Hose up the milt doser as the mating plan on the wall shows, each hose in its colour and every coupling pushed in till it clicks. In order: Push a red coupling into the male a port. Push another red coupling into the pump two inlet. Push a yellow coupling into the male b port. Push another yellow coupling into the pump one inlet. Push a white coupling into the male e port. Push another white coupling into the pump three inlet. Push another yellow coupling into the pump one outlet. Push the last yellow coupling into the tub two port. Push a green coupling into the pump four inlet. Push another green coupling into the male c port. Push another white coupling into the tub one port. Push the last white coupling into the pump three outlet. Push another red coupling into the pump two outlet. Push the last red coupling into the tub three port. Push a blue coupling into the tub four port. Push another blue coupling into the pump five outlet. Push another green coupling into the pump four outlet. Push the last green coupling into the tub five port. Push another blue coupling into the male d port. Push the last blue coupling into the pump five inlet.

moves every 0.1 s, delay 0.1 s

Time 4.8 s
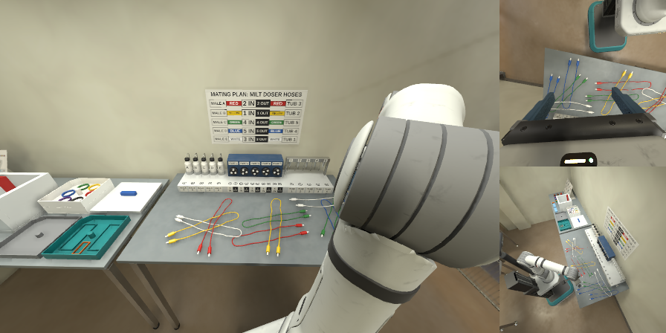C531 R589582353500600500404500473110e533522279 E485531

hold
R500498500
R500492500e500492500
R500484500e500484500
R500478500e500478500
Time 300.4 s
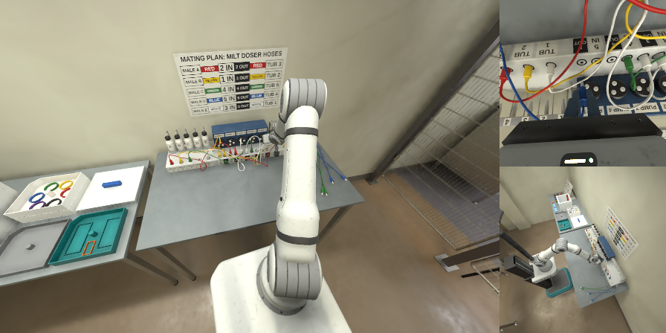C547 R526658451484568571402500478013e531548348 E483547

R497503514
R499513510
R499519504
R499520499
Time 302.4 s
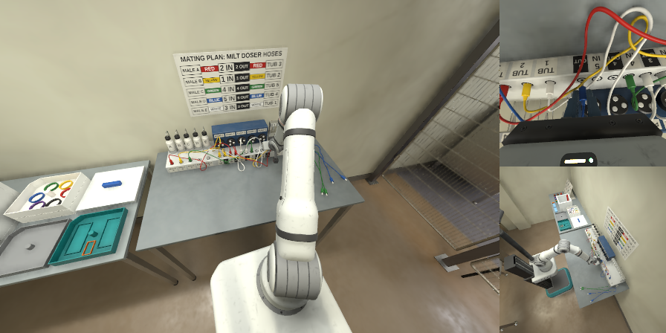C547 R526668448484568571402500478013e531552352 E483547

R500499502
hold
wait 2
R499499501
R498499502
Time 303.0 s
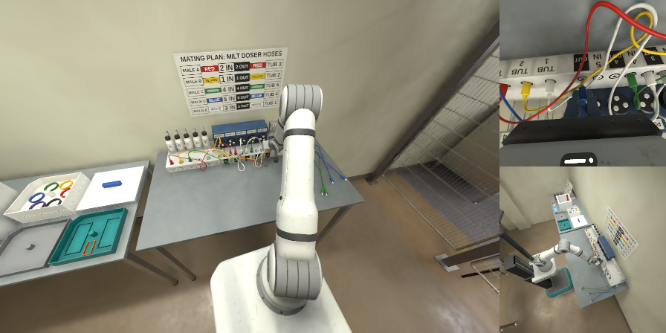C547 R526668449484568571402500478013e531553352 E483547

hold
hold
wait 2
R500501500
hold
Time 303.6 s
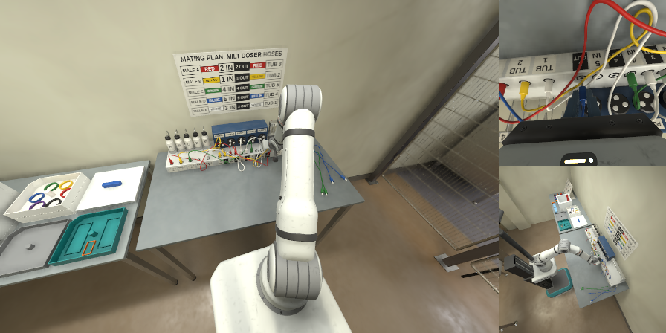C547 R526668449484568571402500478013e531553352 E483547

hold
hold
R500501498
R500502497
R500504498
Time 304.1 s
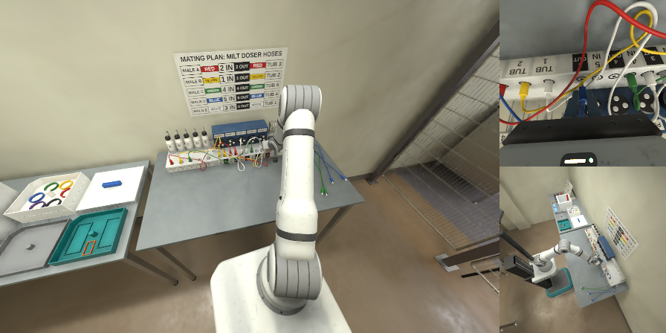C547 R526668449484568571402500478013e531553352 E483547

R500505499
R500507500
R500507500
R500507499
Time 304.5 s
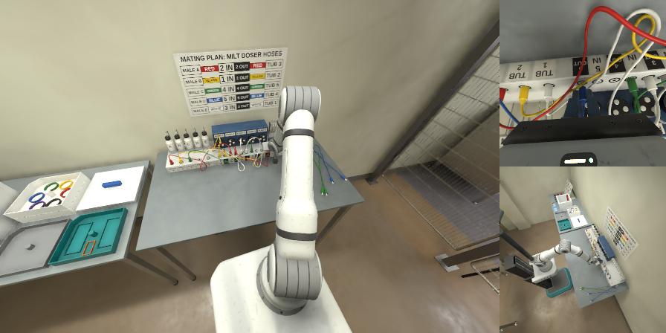C547 R526670449484568572402500478013e531554353 E483547

R500507499499500500500
R500507499498500500500
hold
hold
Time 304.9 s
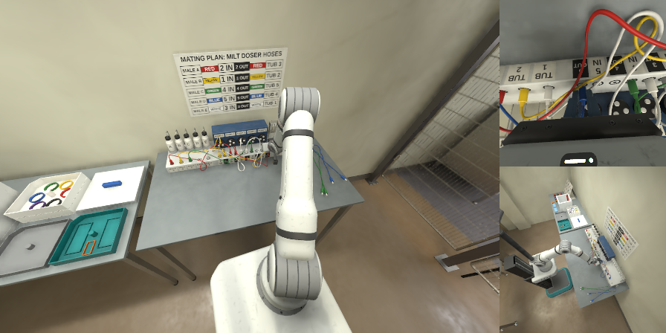C547 R526671449484568572402500478013e531555354 E483547

R500508499
R500510499498500500500
R500513499497500500500
R500515499
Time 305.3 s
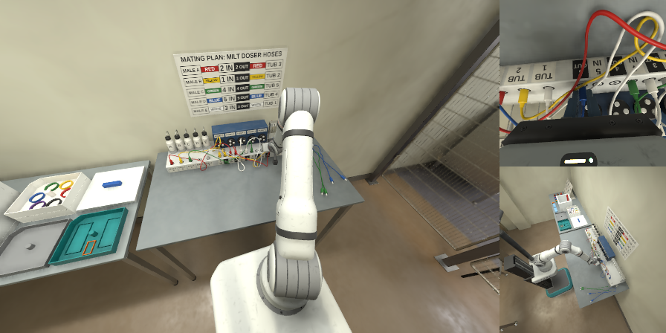C547 R526672449484567572402500478013e531556355 E483547

R500515499
R500512498
hold
hold
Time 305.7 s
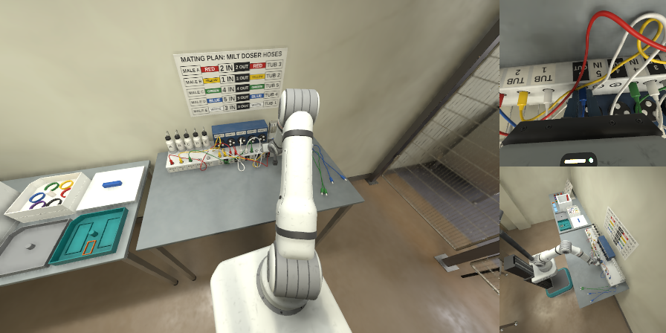C547 R526673450483567572402500478013e531557356 E483547

R500504499498500499500
R500498500499500499500
R500496500
hold
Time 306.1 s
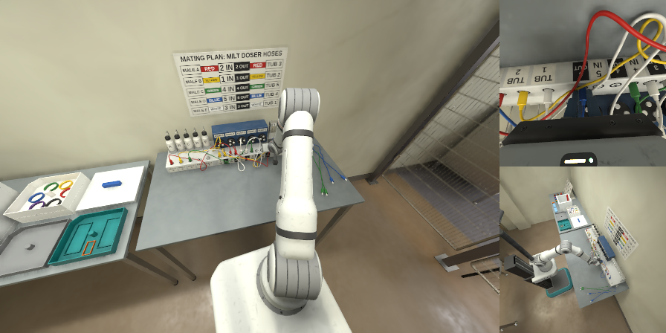C547 R526673449484568571403500478013e531556354 E483547

hold
R500499500
R500502500501500500510
R500503500501500500509
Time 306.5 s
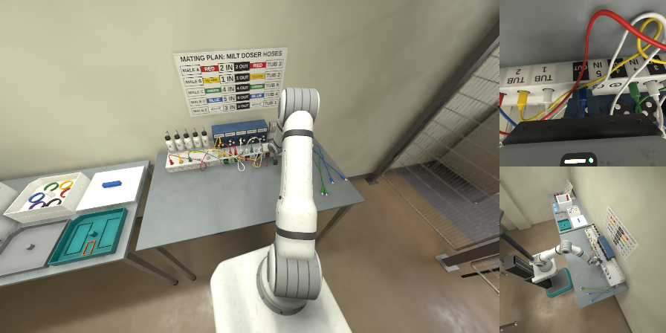C547 R526673449484569571402500478013e531556354 E483547

hold
hold
R501499498
R502491489
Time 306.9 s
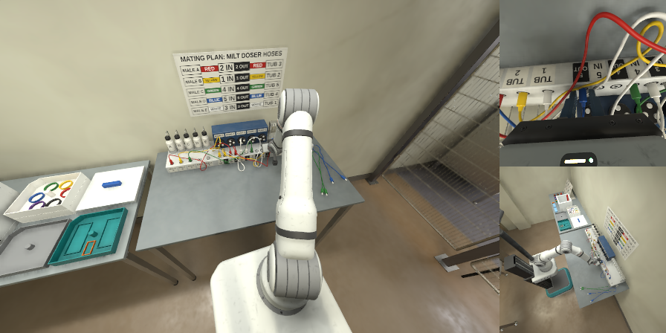C547 R526673449484568572402501478022e531556355 E483547

R504481481500500500506
R507466473501501500500
R511455468501502500500
R519453463499504497500
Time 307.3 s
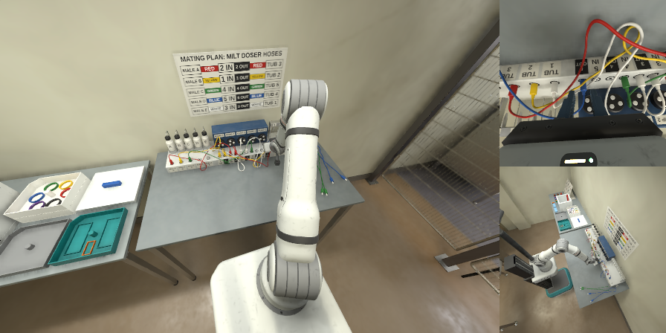C547 R528666442485568572402501478028e532549348 E483547

R527458461495506494500
R529471466490507490500
R528484473486508488500
R525492477483508488500
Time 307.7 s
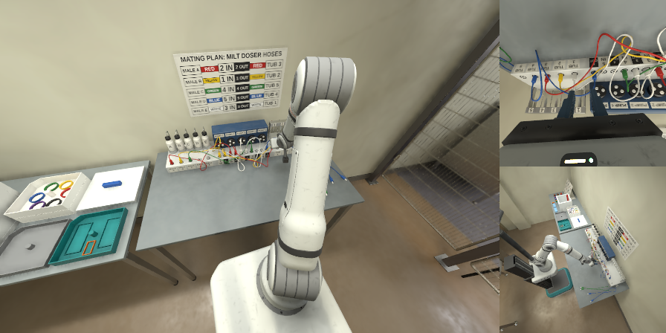C547 R538649426498574567401509486028e533533331 E483547

R531494475479509487500
R539496470474511485500
R543500469470513487500
R543504470468514490500
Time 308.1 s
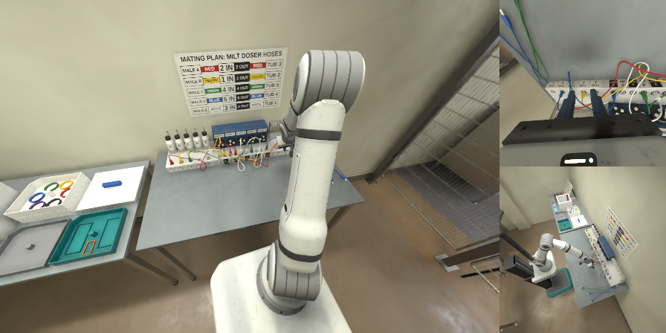C547 R552647415521589540403525494028e532530325 E483547

R542508471467514495500
R542510471467514499500
R540513473468514504500
R539515475469515507500
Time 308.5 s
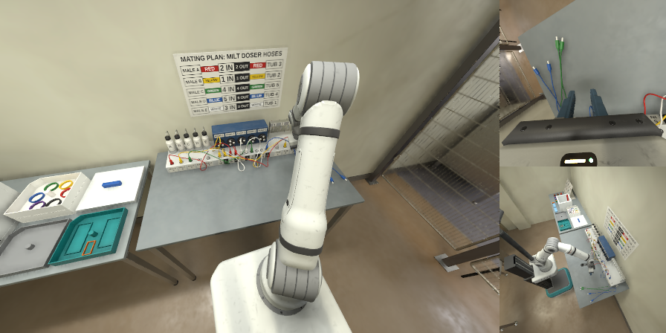C547 R569650403529595492404529500028e537536334 E483547

R537517476470515511500
R536518478471514514500
R537523478474514517500
R538529478477515518500
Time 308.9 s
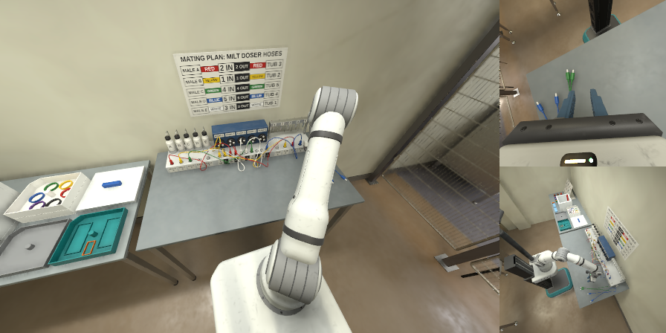C547 R585656394507586449402514510028e551553348 E483547

R535535480483513515500
R530539483489509509500
R519534488494505504500
R510526494497502501500
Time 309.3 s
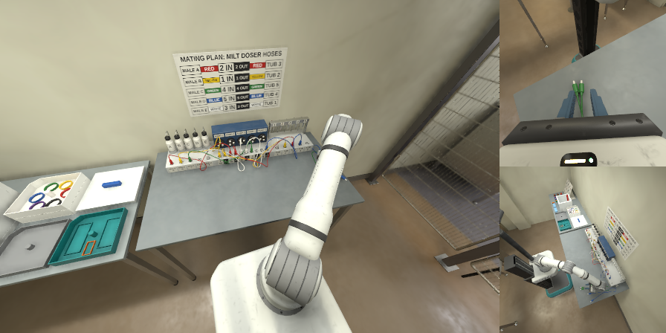C547 R598671387483572433403500525028e569577356 E483547

R503514499499501500500
R501506500
hold
hold
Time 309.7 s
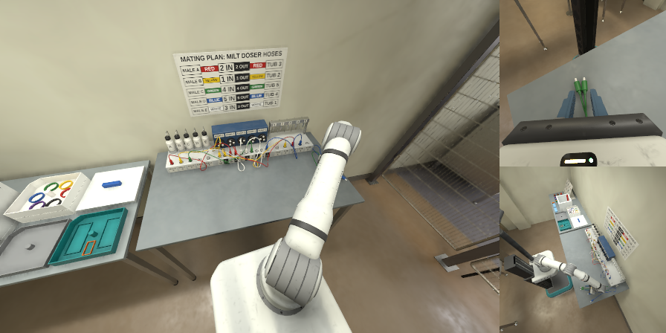C547 R599676386481571432404500527028e572584358 E483547

R497500493503500499486
R494502485506500498500
R492503477510501497500
R491505475513502496500
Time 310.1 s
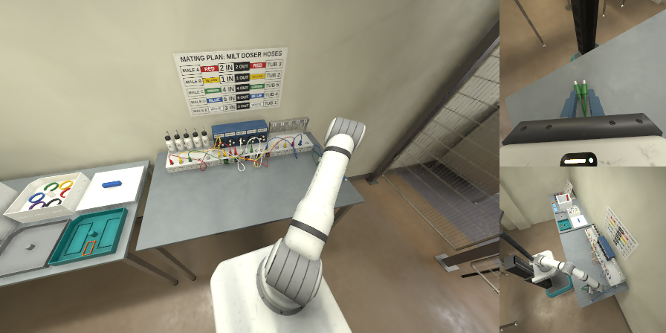C547 R598677382483575436404500527017e571579356 E483547

R492508477517502495500
R493511481518502495500
R495515486514502496500
R496517491508501498500
